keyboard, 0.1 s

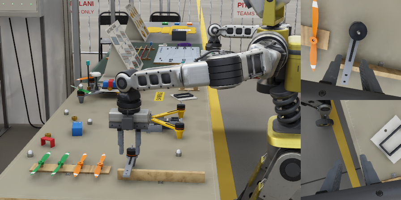R 279 523 2145, -4 98 -20, -99 -1 16, 36. L -60 543 1332, 0 100 0, 100 0 -9, 36. Base. Camera 619, 0 28 96, 100 0 0

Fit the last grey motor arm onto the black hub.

L> f8
